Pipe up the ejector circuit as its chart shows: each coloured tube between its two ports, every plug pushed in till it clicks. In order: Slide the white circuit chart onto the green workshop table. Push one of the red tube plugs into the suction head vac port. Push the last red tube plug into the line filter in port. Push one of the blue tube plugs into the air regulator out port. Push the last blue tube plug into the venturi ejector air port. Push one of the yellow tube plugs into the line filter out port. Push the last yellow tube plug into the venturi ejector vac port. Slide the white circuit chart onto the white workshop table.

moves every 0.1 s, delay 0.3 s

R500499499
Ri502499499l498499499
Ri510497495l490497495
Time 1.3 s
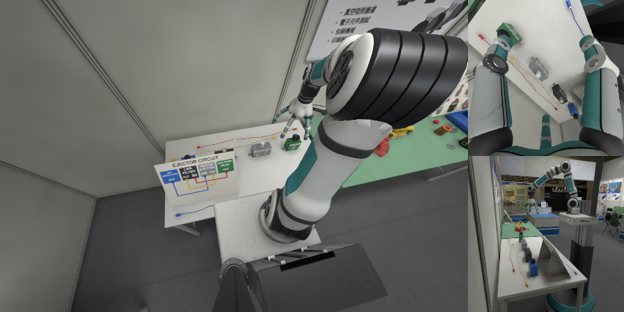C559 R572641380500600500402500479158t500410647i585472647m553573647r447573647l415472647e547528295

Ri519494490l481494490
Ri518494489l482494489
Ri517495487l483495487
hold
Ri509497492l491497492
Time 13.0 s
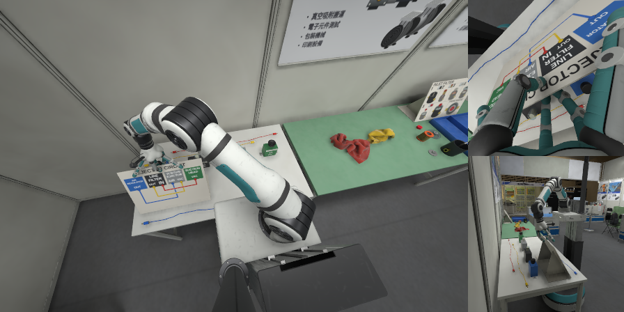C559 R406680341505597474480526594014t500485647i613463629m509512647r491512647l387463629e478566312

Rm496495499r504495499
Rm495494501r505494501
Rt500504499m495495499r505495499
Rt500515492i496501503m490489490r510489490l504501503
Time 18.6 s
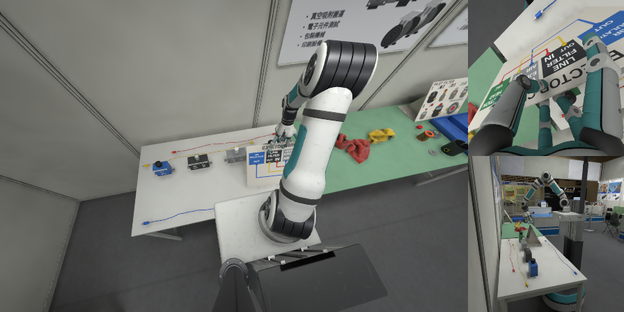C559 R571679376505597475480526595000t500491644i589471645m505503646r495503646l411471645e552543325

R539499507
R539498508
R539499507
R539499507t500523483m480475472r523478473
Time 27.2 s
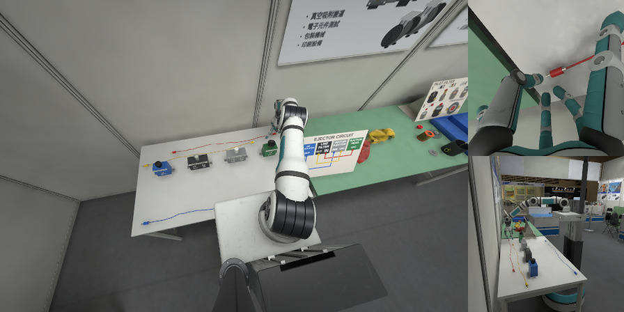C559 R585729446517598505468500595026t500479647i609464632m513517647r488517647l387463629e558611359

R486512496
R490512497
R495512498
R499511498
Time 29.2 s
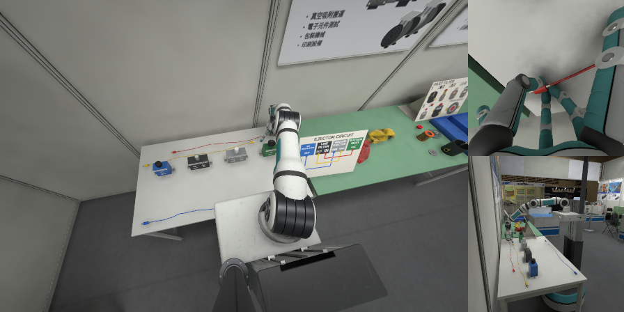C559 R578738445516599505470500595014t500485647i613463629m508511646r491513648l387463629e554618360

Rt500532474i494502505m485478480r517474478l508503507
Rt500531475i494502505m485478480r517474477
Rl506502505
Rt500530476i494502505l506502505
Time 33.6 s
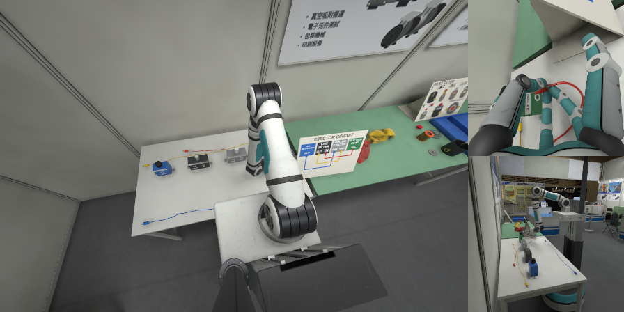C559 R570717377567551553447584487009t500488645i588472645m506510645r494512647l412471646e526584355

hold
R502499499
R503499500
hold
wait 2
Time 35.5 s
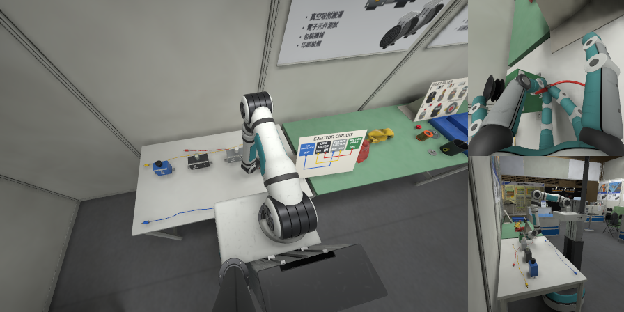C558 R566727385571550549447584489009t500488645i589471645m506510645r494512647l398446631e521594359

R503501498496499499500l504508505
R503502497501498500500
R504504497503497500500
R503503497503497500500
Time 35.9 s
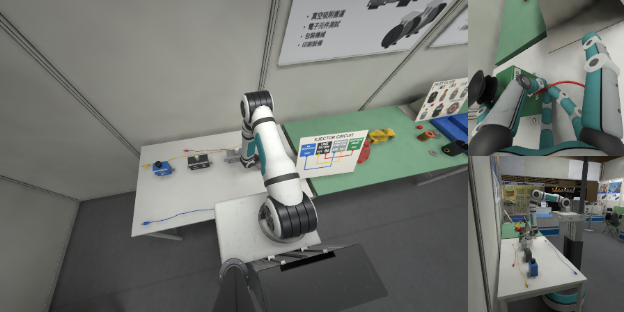C559 R567729385574555539449583478009t500488645i589471645m506510645r494512647l395460634e522593356

R502502496502498500500l505506505
hold
R500501497499499500500
hold
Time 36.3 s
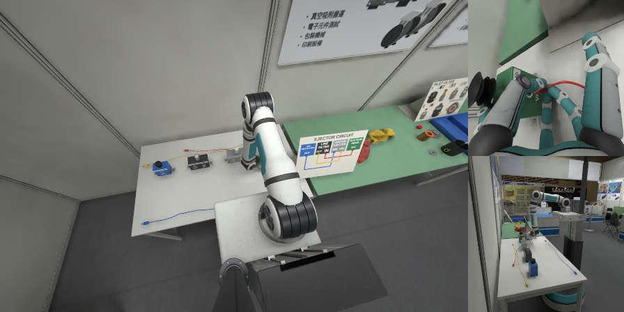C559 R567730385572553545449584481009t500488645i589471645m506510645r494512647l394462634e522595357

hold
R501500499
R500499500498500499500
R499499501497500499500
R499499503496501499500
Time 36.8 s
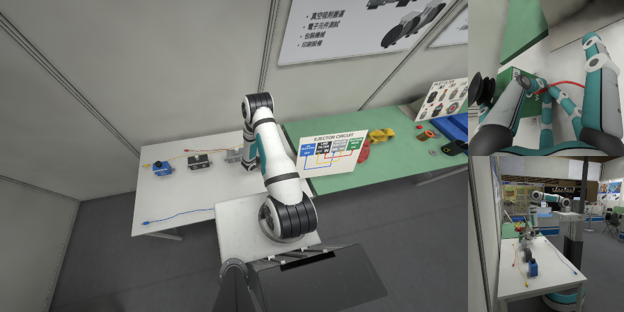C559 R567730385571553546449584482009t500488645i589471645m506510645r494512647l393462634e522595357

R500499505495502499500l505506505
R499499505495502498500
R499499504496501499500
R499500504496501499500
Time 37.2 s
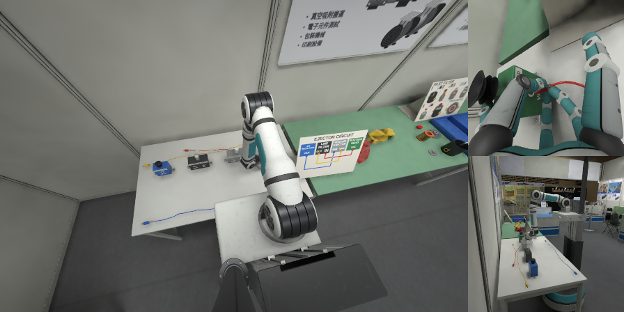C559 R567730386572554543449584480009t500488645i589471645m506510645r494512647l395462635e522594357

Rl505505505
hold
hold
R502501500l504506504
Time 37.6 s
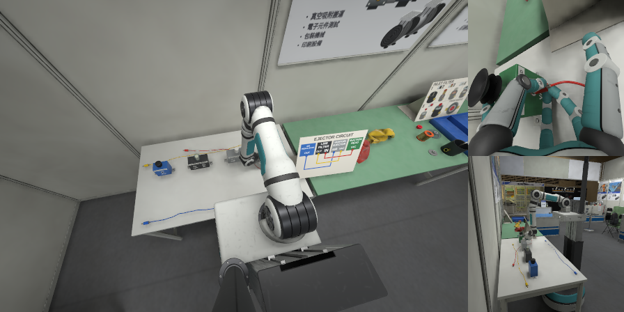C559 R566729388574555539450584478009t500488645i589471645m507510645r494512647l397462636e521593357

Rr516474478l502504502
R502501499t500522484i506498497m489484487r512480485l499503500
Rt500507495i516495490m497495496r503493494l495502497
Rt500495501i517495489m504504501r496502500l493501495
Rt500493501i513496491m505505501r495503500l494501495
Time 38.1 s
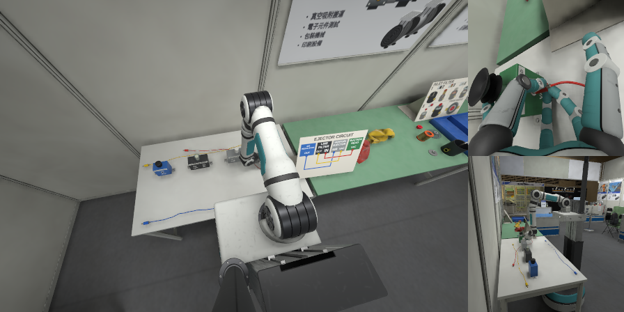C559 R566729388574555539450584478009t500488645i589471645m506510645r494512647l397462636e521593357

Rt500494501i511497491m505505501r495503500l495502496
R502500499499500500500m503503501r497502500l495503496
R503501500501503501500t500499500m500501500r499501500l493503495
R503501500504505502500t500501500r501500500l493503494
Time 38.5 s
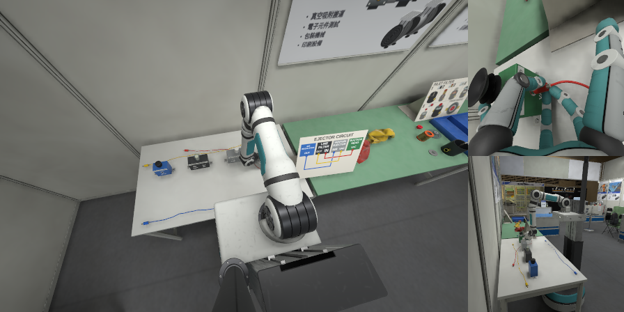C559 R566729388574555539450584478016t500484646i606466635m509513646r491514646l391460632e521593356

R503500500503504501500m499500500l493503494
Rl498501498
Rl500499500
Rt500501500m500499500r500499500l501498500
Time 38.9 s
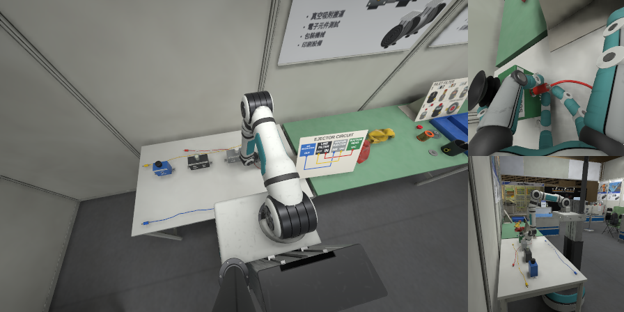C559 R566730388574555538447583483022t500481646i613464629m511515646r489515646l387463629e522594356

Rt500505500m498496500r502496500
hold
Rt500505500m497496500r500501500
Rt500499500m497496500r499501500
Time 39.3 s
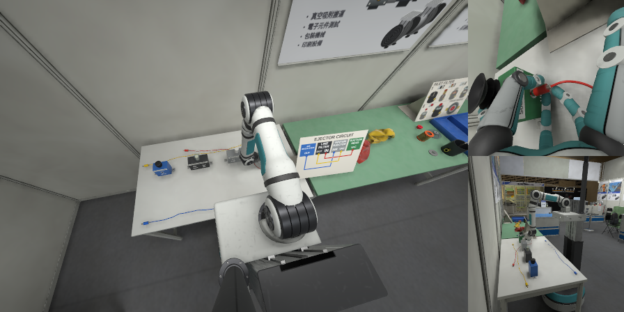C559 R567730388575555537447583484021t500482646i613464629m511515646r489515646l387464630e522594356

Rm497496500
Rt500513493i498500502m494491494r508489494l502501502
Rt500524485i494502505m489485487r513482487l505502504
Rt500522487r511484489l506502505
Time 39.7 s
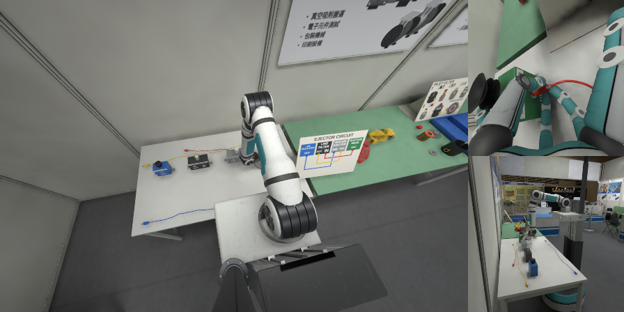C559 R567730388575555537447583484016t500485647i613464629m508512647r489515647l387463629e522594356

R500499503t500523485i494502505m488483486r512482487l506502505
R500499505t500522485i494502505m489483486l506502505
R499499505t500525482i494502505m487481484r513480485l506502505
Rt500528479i494502504m485479481r513478483l506502504
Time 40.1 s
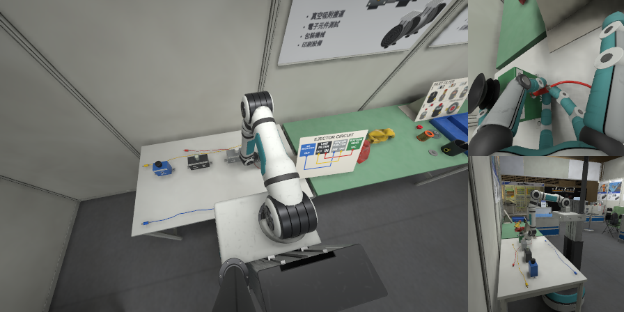C559 R567730388575555537447583484011t500488646i608465633m507510646r492513646l392465632e522594356

R500500504t500530476i494502504m483477479r514476481l506502504
Ri493502504l506502504
Rt500530475i493502504m483478479r515476480l506502504
R500500504i493502504
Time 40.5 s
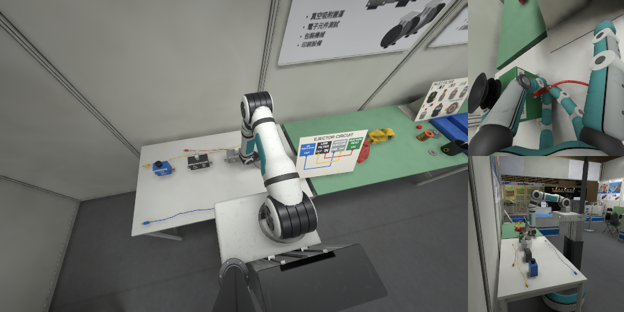C559 R567730389575555537447583484010t500488646i602467638m508510646r493513646l396466636e521594357

R500501505
R499501506t500530476i496501502l506503504
R499501506
R499501507
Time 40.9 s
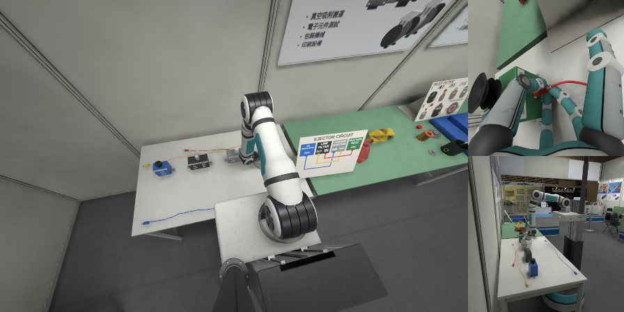C559 R567730389575555537447583484010t500488645i594470643m508510646r493513646l398466637e522594357

R500501508l506503504
R500501508
R500501507
R500500506l505503503
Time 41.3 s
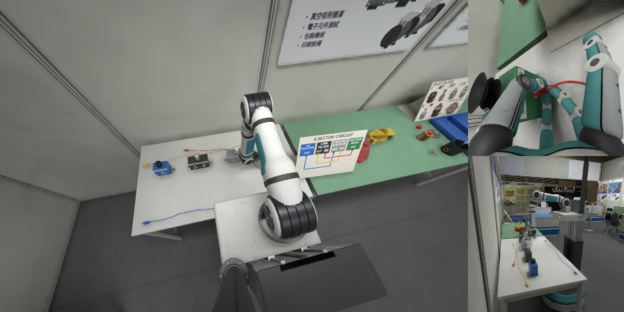C559 R566730389575555537447583485010t500488645i590471645m508510646r493513646l399466638e521594357

R499500507
hold
R498501508
hold
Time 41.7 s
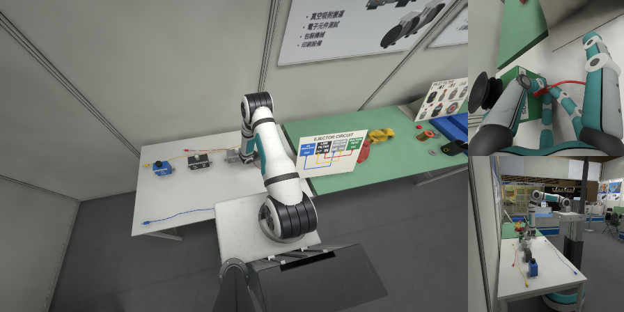C559 R567730390575555537447583484010t500489645i590471645m508510646r494513645l402467639e522594357

R499501508
hold
hold
R500501505
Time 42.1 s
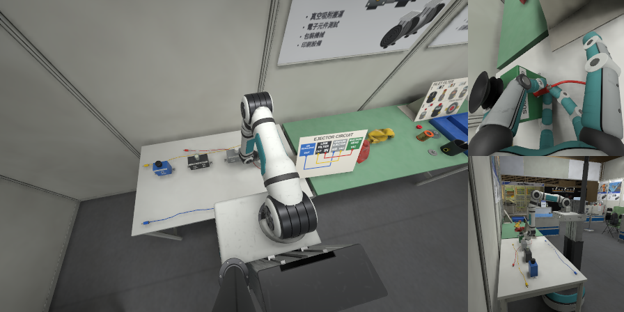C558 R566730391575555537447583484010t500488645i590471645m508510646r494513645l403467640e521594358

R500501501
R501501498
R502501496
R502501496
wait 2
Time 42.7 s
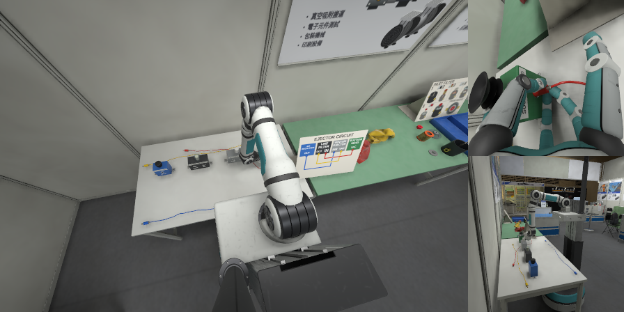C559 R567730389575555537447583484010t500488645i590471645m507510645r493513646l403467640e522594357

R501501498
R501501499t500529476m485478480l502502502
R501501499t500521484i505498497m489484486r511482486l500502501
Rt500505495i513496492m498496496r502494496l492499495
Rt500492501i519494488m504506501r496503501l489498493
Rt500491502m506507502r495504501l490498493
Rt500491502i511497491m506508502r495504501l491498493
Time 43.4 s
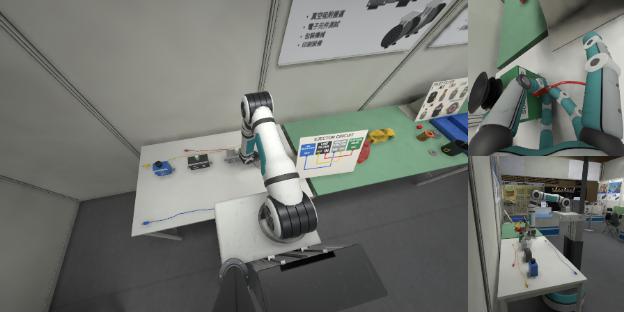C559 R567730389575555537447583484010t500488645i591470644m507510645r493513646l401466639e522594357

Rt500496501m503504501r495504501l498500498
Rm501501500
Rt500501500i504499496r495503502
Rm499499500
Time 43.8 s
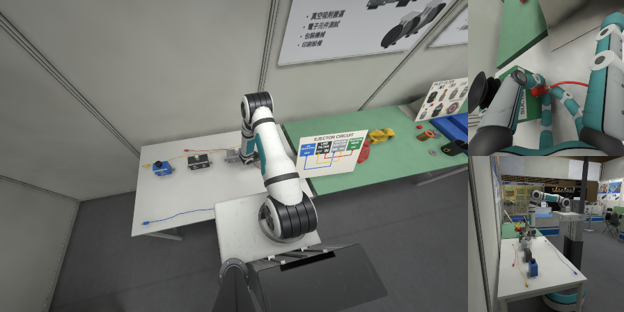C559 R567730389575555537447583484024t500479647i609465632m512516646r490516646l389463631e522594357

Rr494502502
Ri504498496
hold
R500499500i502499497l498501498
R496495498i500500499r494501502l497500497
R493489495
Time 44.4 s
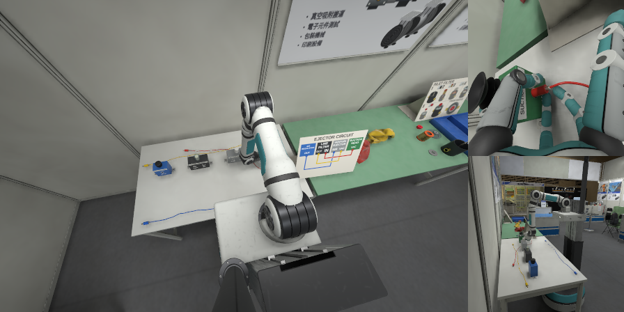C559 R567730389575555537447583484026t500479647i612464630m512517647r489518646l390464631e522594357

R493480492r495500501l495499494
R494471492500501500500i502499498l497499497
R497461492499505502500i502499498r502499499
R501454494498509504500r504499499
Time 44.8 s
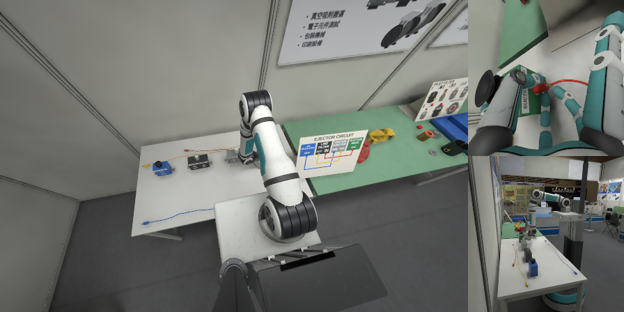C559 R565727387575555537447583484028t500479647i609465632m512517647r484518648l390465632e520592356

R502458498497513506500i504499496r504499499l498499498
R499466500497517507500
R491473502498518507500
R481479504499517508500i502499498l496498496
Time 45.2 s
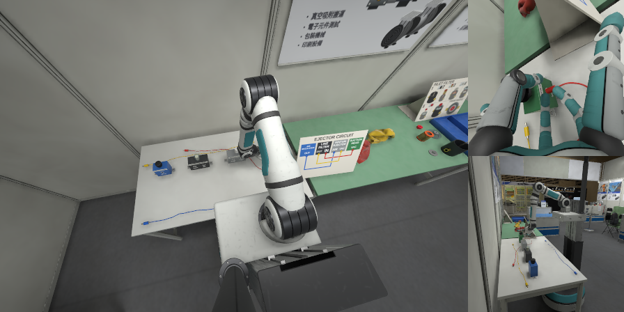C559 R563709385576559529442581487027t500479647i609464633m512517647r486518647l390465632e520575349

R470486505500517508500
R462491506501517508500
R454495507502517509500i504499496
R450498507503517509500
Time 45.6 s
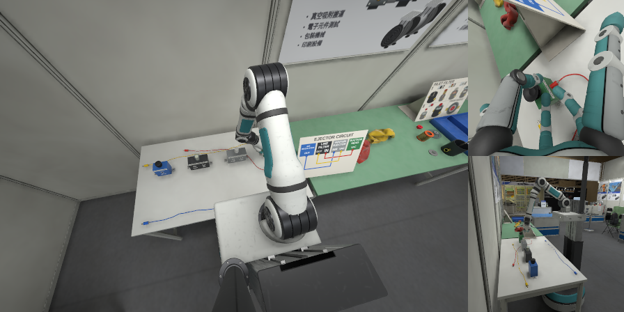C559 R557699385573568509432573502027t500479647i609465633m512517647r487517647l389464631e522563342

R449499507504517509500
R449499507504517509500l499500499
R449499507504517509500
R449500507504517509500
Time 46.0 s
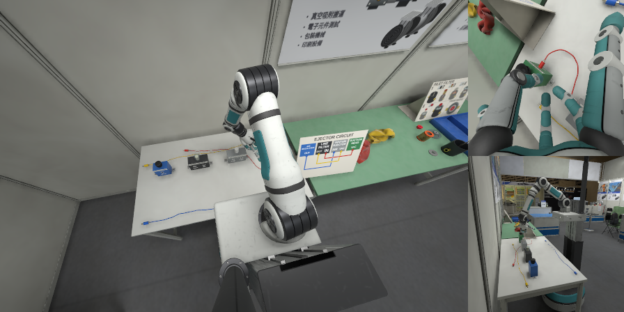C559 R536697388564577494426564523027t500479647i609465633m512517647r487517647l388463630e516563340

R449500507504516509500
R449500507504516509500l498499498
R449499507504517509500
R449499506504517509500
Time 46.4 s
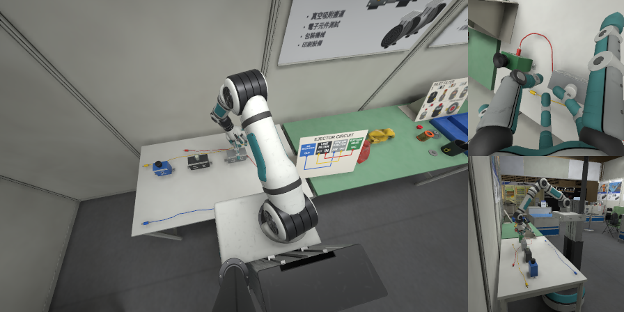C559 R512697391551585484428552546027t500479647i609465633m512517647r487517647l389464631e509567340

R449499506504517509500l499500499
R449500507504516509500
R450500507504516509500
R449500506504517509500
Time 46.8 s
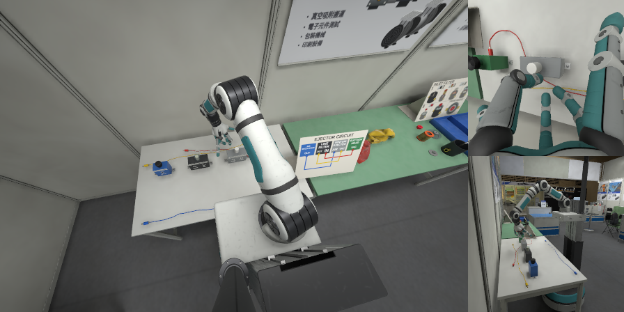C559 R488697394535591479436540566027t500479647i609465633m512517647r487517647l387463629e504571341

R449499506505517509500
R449500506505517509500
R449500506504517509500
R450500506504516509500
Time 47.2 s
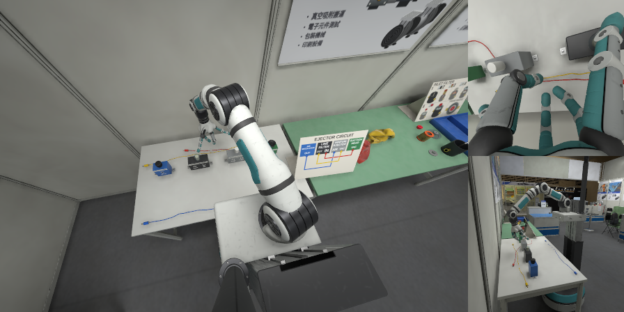C559 R464697397517596478451528582027t500479647i609465633m512517647r487517647l389464631e499577341

R451503506505516509500
R454507505505517509500
R461517504505517508500
R470528503506516507500
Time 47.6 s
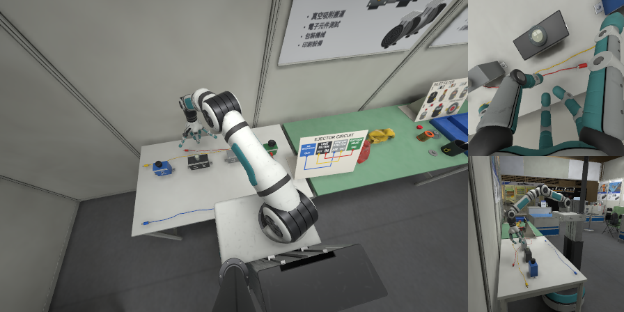C559 R441697401500598482470517594027t500479647i609465633m512517647r487517647l389464631e493583340

R481537502506513505500
R491541501505511504500
R498544499505510503500
R502542498504509502500
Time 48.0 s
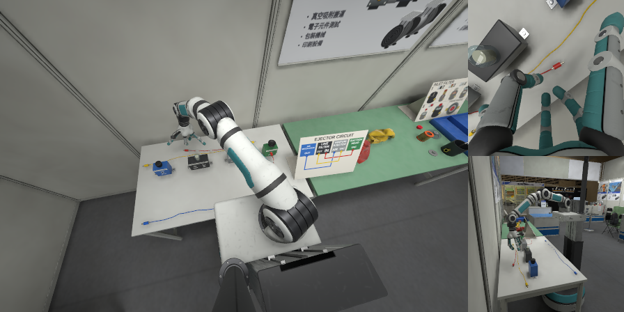C559 R424707403487599491492508599027t500479647i609465633m512517647r487517647l389464631e488591339

R502532498503507501500
R502521499503504500500
R502510499502502500500
hold
